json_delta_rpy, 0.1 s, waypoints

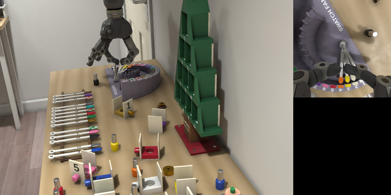R 805 96 66, 1 0 -100, -39 92 0, 5, tips 0 -15 158, 30 112 166, 0 13 161, -30 112 167. Camera -6 -944 513, 61 68 -41, 72 -69 -6

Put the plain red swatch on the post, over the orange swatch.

{"arm": {"position": {"x": -8.7, "y": -4.4, "z": 31.8}, "rotation": {"roll": -0.4, "pitch": 0.6, "yaw": 0.4}, "grip": 0.04, "thumb": {"thumb_x": 0.0, "thumb_y": -0.2, "thumb_z": -0.1}, "index": {"index_x": 0.0, "index_y": 10.0, "index_z": -8.0}, "middle": {"middle_x": 0.0, "middle_y": -1.2, "middle_z": -0.1}, "ring": {"ring_x": 0.0, "ring_y": 11.0, "ring_z": -8.0}}}
